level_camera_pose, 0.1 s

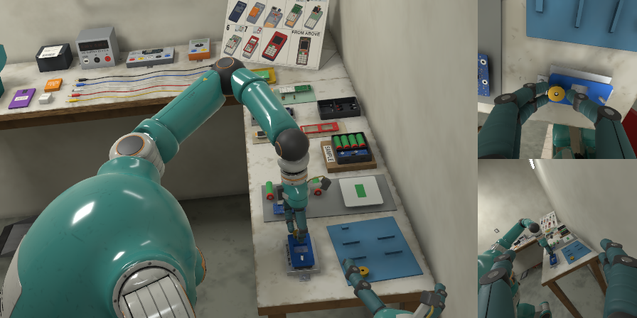R 167 712 759, 7 7 99, 90 42 -10, 126, tips 0 -75 146, 12 74 147, -12 74 147. L 39 945 1201, 0 100 -1, 18 -1 -98, 25, tips 0 21 146, 12 -21 146, -12 -21 147. Base. Camera 995, -6 52 85, 99 11 0
R542678440507507599590542490126t500500500i500500500m500500500 L510736550500600499518499402025t500500500i500500500m500500500 B500500500

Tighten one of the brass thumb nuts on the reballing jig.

L510736550499600499563500422025
